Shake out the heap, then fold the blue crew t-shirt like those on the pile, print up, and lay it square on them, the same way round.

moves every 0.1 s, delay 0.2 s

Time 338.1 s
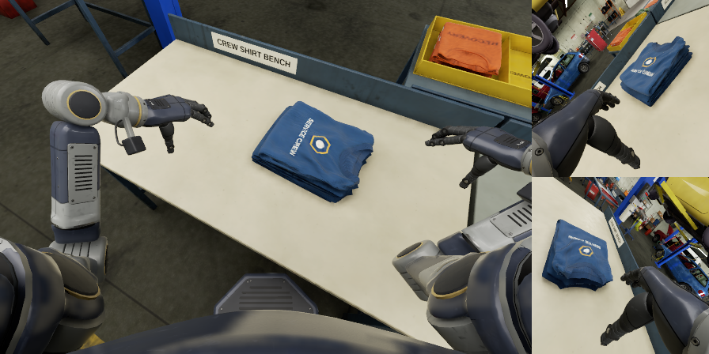C560 R608610328496598522455479587096t515488623i521606624m504606625r487607622l472605602e582622271 L455610349508598516423516438096t515513623i521394624m504393625r487393621l472397603e411616274 E500560

hold
L500499499
hold
hold
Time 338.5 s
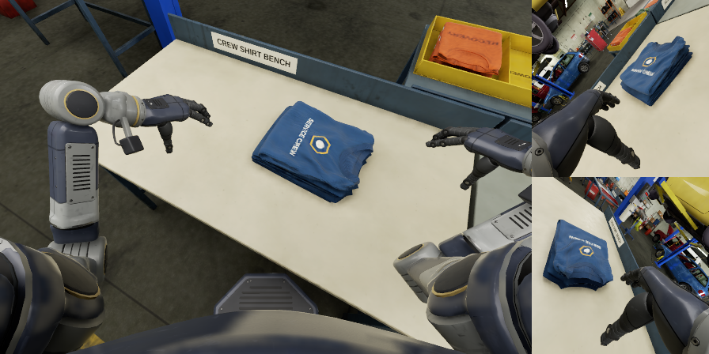C560 R608610327496598522455479587096t515488623i521606624m504606625r487607622l472605602e583623270 L454610349508598515423516438096t515513623i521394624m504393625r487393621l472397603e411616274 E500560

hold
hold
hold
hold
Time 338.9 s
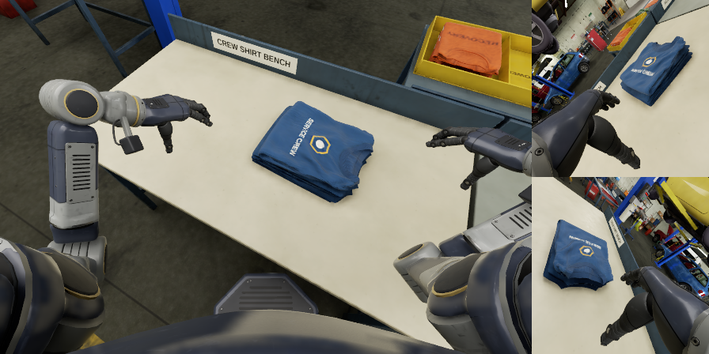C560 R608610327496598522455479587096t515488623i521606624m504606625r487607622l472605602e583622270 L454610349508598515423516438096t515513623i521394624m504393625r487393621l472397603e411616274 E500560

hold
hold
hold
hold
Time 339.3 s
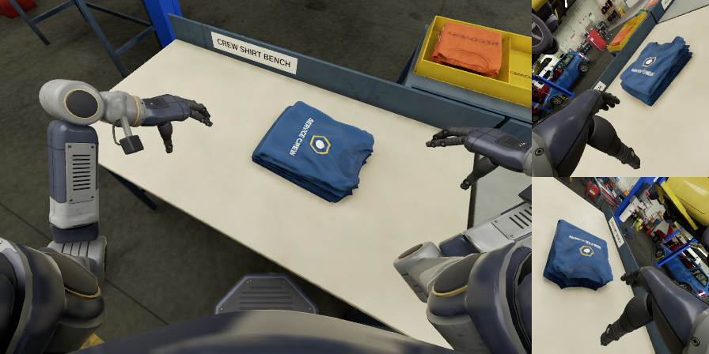C560 R608610327496598522455479587096t515488623i521606624m504606625r487607622l472605602e583622270 L454610349508598515423516438096t515513623i521394624m504393625r487393621l472397603e411616274 E500560

done
